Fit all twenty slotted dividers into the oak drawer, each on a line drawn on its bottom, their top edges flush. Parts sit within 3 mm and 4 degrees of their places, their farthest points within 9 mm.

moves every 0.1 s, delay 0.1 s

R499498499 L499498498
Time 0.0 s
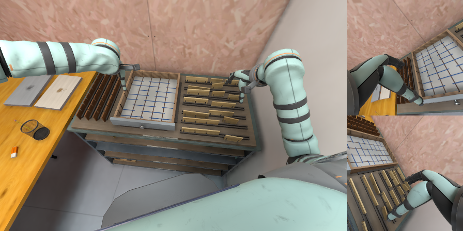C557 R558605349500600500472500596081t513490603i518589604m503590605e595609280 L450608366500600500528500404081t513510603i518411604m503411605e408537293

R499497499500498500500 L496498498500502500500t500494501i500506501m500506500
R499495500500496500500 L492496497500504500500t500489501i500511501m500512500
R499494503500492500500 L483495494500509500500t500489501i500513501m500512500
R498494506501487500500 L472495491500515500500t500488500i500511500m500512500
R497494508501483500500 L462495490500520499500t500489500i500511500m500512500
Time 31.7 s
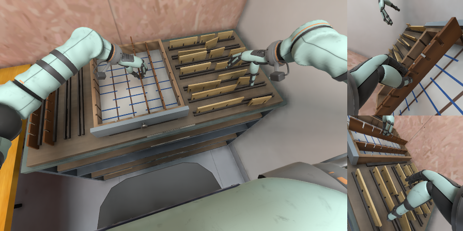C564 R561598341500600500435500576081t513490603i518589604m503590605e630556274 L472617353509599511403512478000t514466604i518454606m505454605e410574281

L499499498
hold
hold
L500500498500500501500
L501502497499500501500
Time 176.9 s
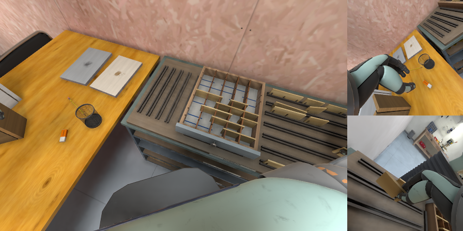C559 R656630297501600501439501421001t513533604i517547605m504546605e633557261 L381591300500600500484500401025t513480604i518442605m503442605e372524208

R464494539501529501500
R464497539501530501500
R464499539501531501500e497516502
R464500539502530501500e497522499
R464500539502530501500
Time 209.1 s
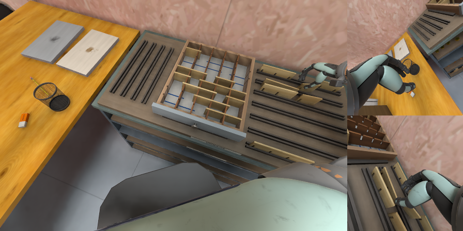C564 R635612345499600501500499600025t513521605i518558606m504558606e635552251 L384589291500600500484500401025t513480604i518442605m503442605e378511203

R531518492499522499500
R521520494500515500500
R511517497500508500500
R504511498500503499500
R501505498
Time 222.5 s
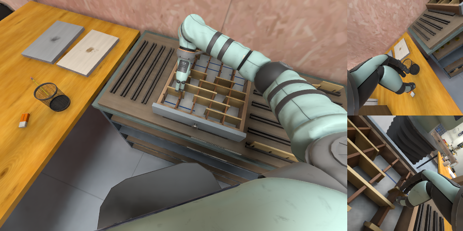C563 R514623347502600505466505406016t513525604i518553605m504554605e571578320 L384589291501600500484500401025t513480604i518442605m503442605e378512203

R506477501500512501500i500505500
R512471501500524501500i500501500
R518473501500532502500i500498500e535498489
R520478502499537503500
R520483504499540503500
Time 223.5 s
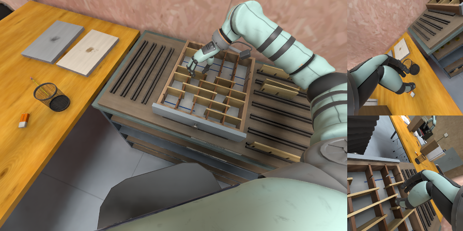C564 R530604350501600502400501494025t512521604i518558605m504558605e606573304 L384589291501600500484500401025t513480604i518442605m503442605e378512203

R514492502499529501500
R510494502499521501500
R507496501499515500500
R505497500500511500500
R503497500
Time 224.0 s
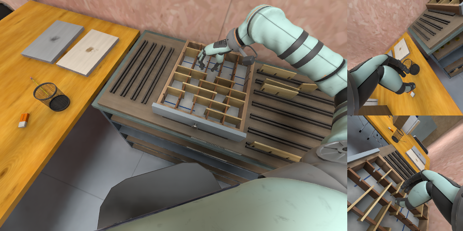C564 R535601352500600500407500536025t512521604i518558605m504558605e613569299 L384589291500600500484500401025t513480604i518442605m503442605e378511203

R502498499500502500500
hold
hold
B499499499
B495492489
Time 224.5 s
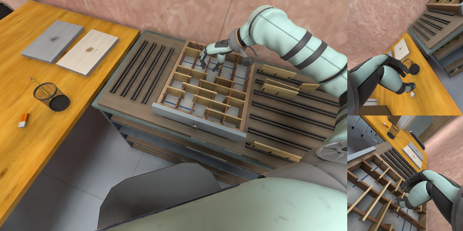C564 R536601352500600500409500541025t512521604i518558605m504558605e614568298 L384589291500600500484500401025t513480604i518442605m503442605e378511203

B489480472
B482469456
B477464448
B477464448
B482470458
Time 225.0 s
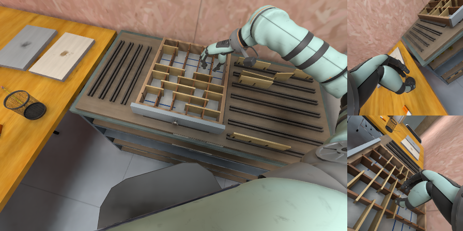C564 R537601351500600500409500541025t512521604i518558605m504558605e616568297 L385589290501600500484500401025t513480604i518442605m503442605e380510202

B489482475
hold
hold
hold
R502499500
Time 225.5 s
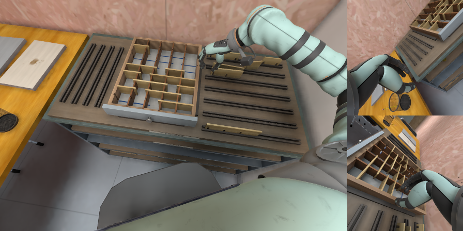C564 R536601352500600500409500541025t512521604i518558605m504558605e614568299 L383590291501600500484500401025t513480604i518442605m503442605e379512203

hold
hold
hold
hold
hold
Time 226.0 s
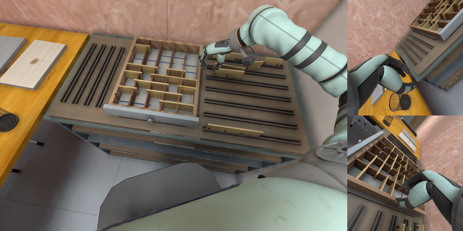C564 R536601352500600500409500541025t512521604i518558605m504558605e613568298 L383588291500600500484500401025t513480604i518442605m503442605e377511203

hold
R503499495500496500500
R506501490500490500500
R508503482500481500500
R510505475500472500500
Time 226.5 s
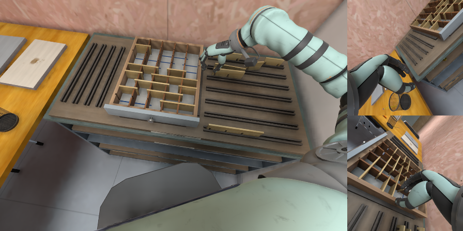C564 R537601350500600500406500535025t512521604i518558605m504558605e615568297 L384589291500600500484500401025t513480604i518442605m503442605e378511203

R512506470500467500500
R514506467499463500500
R515507466499462500500e502503496
R515507466499462500500
R514507466500461499500
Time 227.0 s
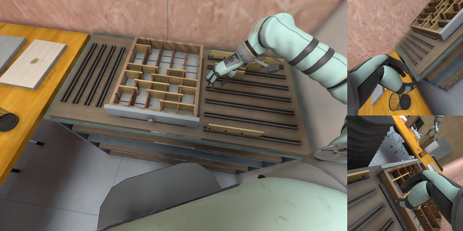C564 R544605334500600501404500473025t513521604i518558605m504558605e618569293 L384589291501600500484500401025t513480604i518442605m503442605e378511203

R514507465500461499500
R514508465499461500500
R514510466499462500500
R514513468499464499500
R513516471499467499500
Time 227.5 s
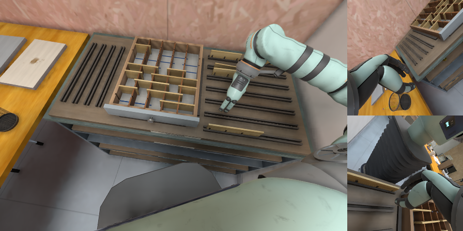C564 R551610316499600501446500416025t513521604i518558605m504558605e619567292 L384589291500600500484500401025t513480604i518442605m503442605e378511203

R510519477500474499500e497512498
R507520483500482499500
R504516490500490500500
R502511496500496500500
R501506498
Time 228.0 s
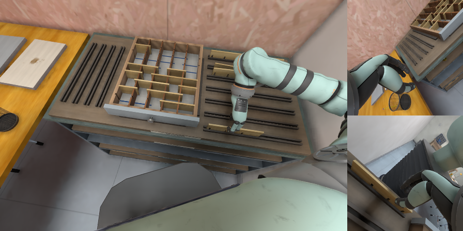C564 R556620305500600500485500401025t513521604i518558605m504558605e618572291 L384589291501600500484500401025t513480604i518442605m503442605e378511203

hold
hold
hold
R500503500t500504500i500495500m500495500
R501507500
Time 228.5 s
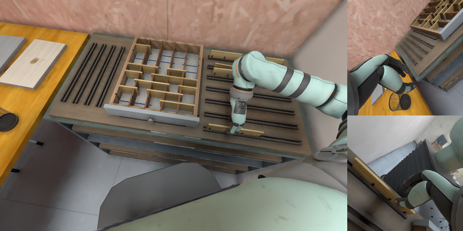C564 R556623305500600500486500401023t513521604i518557605m504557605e617574291 L384589291500600500484500401025t513480604i518442605m503442605e378511203

R501511499t500504500i500494500m500495500
R500512499t500504500i500494500m500495500
R500509499i500494500m500495500
R501506499t500504500i500494500m500495500
R501503499t500504500i500494500m500495500
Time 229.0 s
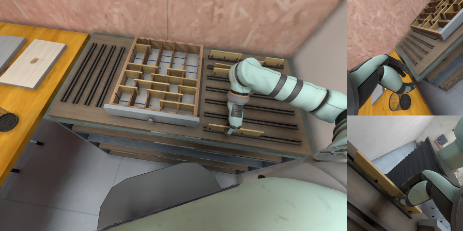C564 R556628305500600500486500401010t513527604i518549606m504549605e616577289 L384589291500600500484500401025t513480604i518442605m503442605e378511203

R500501499t500504500i500494500m500495500
Rt500504500m500495500
Rt500504499i500496498m500499499
Rt501511496i499492496m500498498
Rt502518493i499488495m500496497
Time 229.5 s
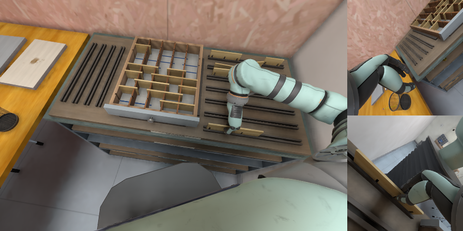C564 R556629305500600500486500401003t513530605i518544606m504545605e616578289 L384589291500600500484500401025t513480604i518442605m503442605e378511203

Rt502518492i498488494m500495497
Rt502518493i498486494m500494497
Rt503517493
Ri502489496
hold
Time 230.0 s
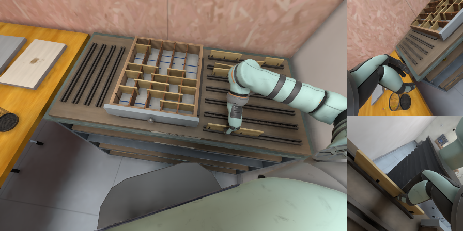C564 R556629305500600500486500401001t512531604i514544605m503544605e616578289 L384589291500600500484500401025t513480604i518442605m503442605e378511203

hold
hold
Rt502517493
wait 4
R501494499
R501486499
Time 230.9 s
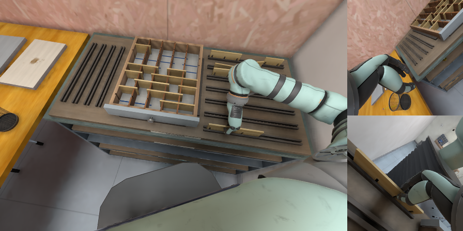C564 R556629305500600500486500401001t514531604i519544606m503545605e616578289 L384589291501600500484500401025t513480604i518442605m503442605e378511203

R500475499
R500466500
R499461502500503500500e503476509
R496461506500507500500
R488468516500516500500
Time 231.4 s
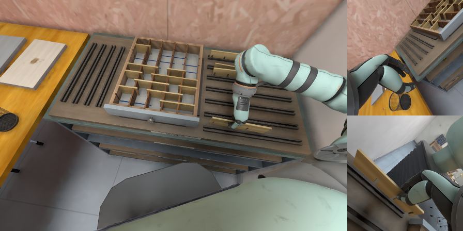C564 R556615306500600501484501401001t514531604i519544606m503545605e618568292 L384589291500600500484500401025t513480604i518442605m503442605e378511203

R481477525500526500500
R477485532500532501500
R474491535500535501500
R474496535501536501500
R474499535501536501500e488517506
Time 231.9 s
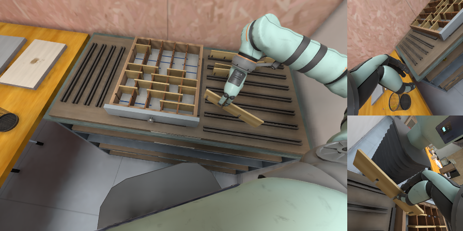C564 R545604320500600500440500420001t514531604i519544606m503545605e615565298 L384589291500600500484500401025t513480604i518442605m503442605e378511203

R474500535501536501500
R473500535502536501500
R473500535502537501500
R474501535502537502500
R474501536502536502500
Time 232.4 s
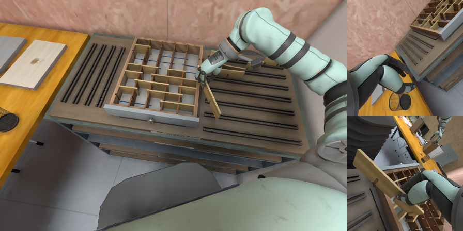C564 R529604341500600501401500483001t514531604i519544606m503545605e607573303 L384589291500600500484500401025t513480604i518442605m503442605e378512203

R474500536501536502500
R473500535501537501500e477510514
R473500535502537501500
R473500535502536502500
R474501535502536502500
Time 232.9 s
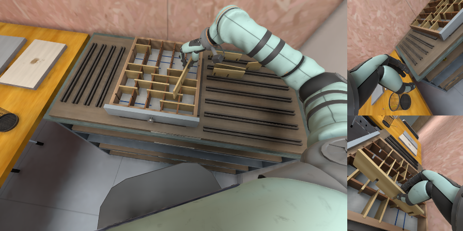C564 R514605361499600502413498549001t514531604i519544606m503545605e594576312 L384589291500600500484500401025t513480604i518442605m503442605e378511203

R474501535501537501500
R474500535501537501500
R473501535502536502500
R473502534502536502500
R475503533502534501500
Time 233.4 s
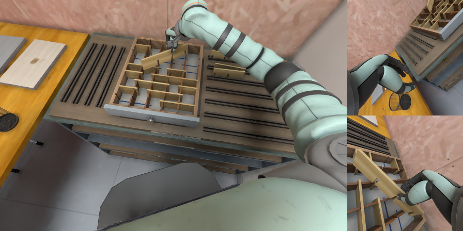C564 R501606379498600503457497590001t514531604i519544606m503545605e575577319 L384589291500600500484500401025t513480604i518442605m503442605e379511203

R477504530502532501500
R481506524501527501500
R486508518501520501500
R493509510502512500500
R498508503
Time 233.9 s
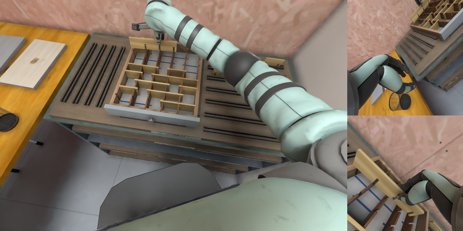C564 R489609395498600504510496599001t514531604i519544606m503545605e547573322 L384589291501600500484500401025t513480604i518442605m503442605e379511203

R501505500501501500500
R502501499500501500500
hold
hold
R502503499501498500500
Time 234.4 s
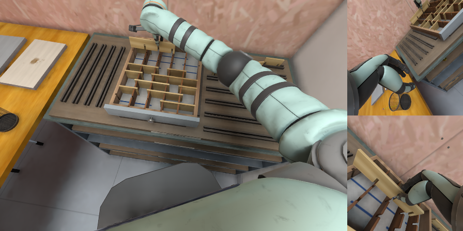C564 R488612396499600505515495599001t514531604i519544606m503545605e544573322 L384589291501600500484500401025t513480604i518442605m503442605e379511203

R504507499502497500500
R504506499502498500500
R503503499
R502503499
R501503499
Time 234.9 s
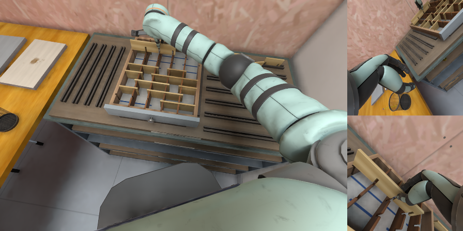C564 R489615396499600508512493599001t514531604i519544606m503545605e546575321 L384589291501600500484500401025t513480604i518442605m503442605e379511203

R500503499
R500502499
hold
hold
hold
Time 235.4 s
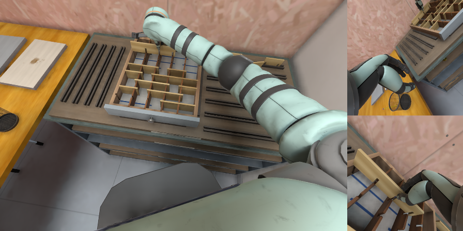C564 R489617396499600508512493599001t514531604i519544606m503545605e545575321 L384589291501600500484500401025t513480604i518442605m503442605e379511203

R501501499501500500500
R501503499501500499500
R501506499
R501509499
R501510499500499500500
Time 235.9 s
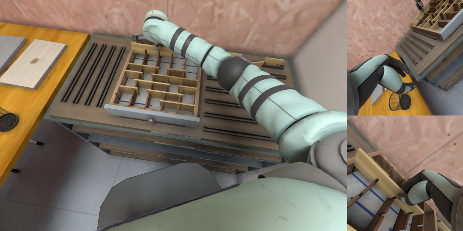C564 R489619396500600508512492599001t514531604i519544606m503545605e544576321 L384589291501600500484500401025t513480604i518442605m503442605e379511203

R500508499500498500500
R500504499500498501500
hold
R501501499500502500500
R501502499500505500500
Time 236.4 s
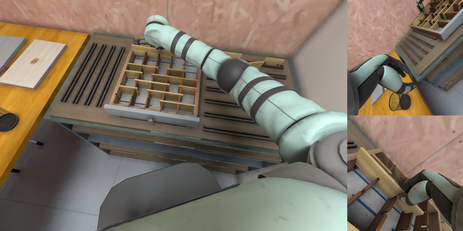C564 R489622396499600508511492599000t514532604i519545606m503545605e544577320 L384589291500600500484500401025t513480604i518442605m503442605e378511203

R500501499500502500500
R500500499500499500500
hold
R501499499500499500500
hold
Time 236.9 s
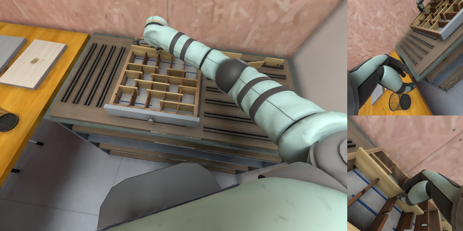C564 R489622396500600508512492599001t514532604i519545606m503545605e544577320 L384589291501600500484500401025t513480604i518442605m503442605e378511203

hold
R500498499500500499500
R501498499500500498500
R501498499
hold
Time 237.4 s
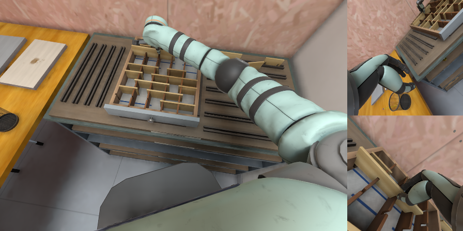C564 R489622396501600508511492599001t514531604i519545606m503545605e543577320 L384589291501600500484500401025t513480604i518442605m503442605e379511203

hold
R501499499
R500500499
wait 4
Rt501508497i499494498m500497499
Rt501500500i500499500m500499500
Rt500499500i500501500m500501500
Rt500499500i500501500m500502500
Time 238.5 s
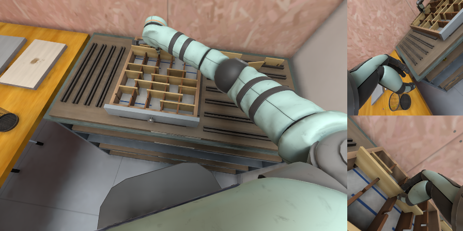C564 R489623396501600508511492599003t514530604i519546607m502545605e543577320 L384589291501600500484500401025t513480604i518442605m503442605e379511203

R501498499t500498500i500502500m500503500
Rt500498500i500503500m500503500
Rt500494500i500509499m500507500
Rt500495500i499507499m501506500
Rt499498500
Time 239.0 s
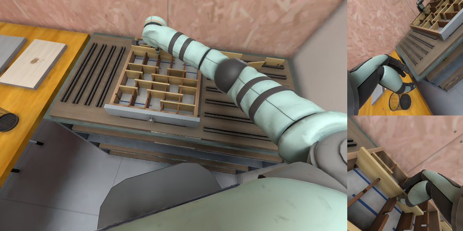C564 R489623396502600508511492599013t513526604i519551606m502551605e543577320 L384589291501600500484500401025t513480604i518442605m503442605e379511203

hold
Ri499500500
hold
R501494499
R501487499
R500484499
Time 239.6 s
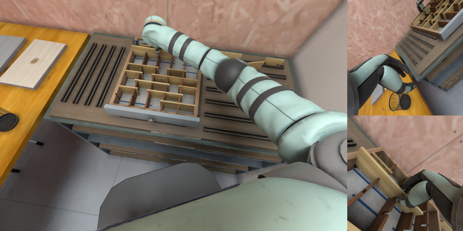C564 R489621396502600508511492599017t513525604i518554605m503554605e543576320 L384589291501600500484500401025t513480604i518442605m503442605e379511203

R498487498499500500500
R494491497497501501500
R491495497495501501500
R487497497494501501500
R484498496493502501500
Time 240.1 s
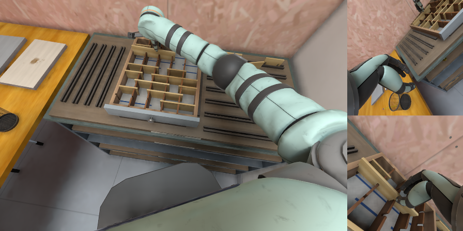C564 R485617395501600503512497599017t513525604i518554605m503554605e537572320 L384589291501600500484500401025t513480604i518442605m503442605e379511203

R486499496493502501500
R493501497496501501500
R499502498
R502501498
R503501498
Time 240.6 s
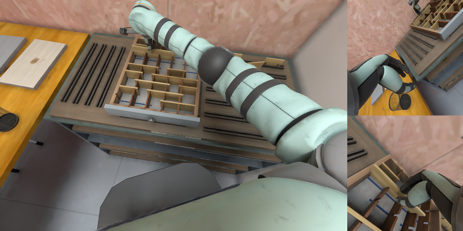C564 R480618394499600495515505599017t513525604i518554605m503554605e530568320 L384589291501600500484500401025t513480604i518442605m503442605e379511203

hold
R502500499
hold
R501499499
R500499499
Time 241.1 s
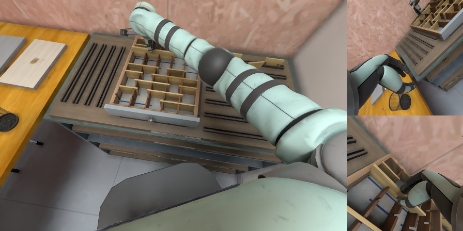C564 R480618394499600495515505599017t513525604i518554605m503554605e531569319 L384589291501600500484500401025t513480604i518442605m503442605e379511203

R501499498i500501500
R501499497
R502499498
hold
hold
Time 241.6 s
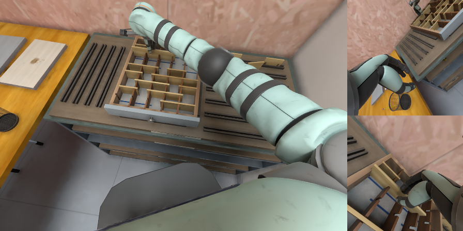C564 R480618394499600495515505599017t513525604i517554605m503554605e530569319 L384589291501600500484500401025t513480604i518442605m503442605e379511203

hold
R503498499i501500500
R505497498
R510497497
R516497497
R519497496i499500500
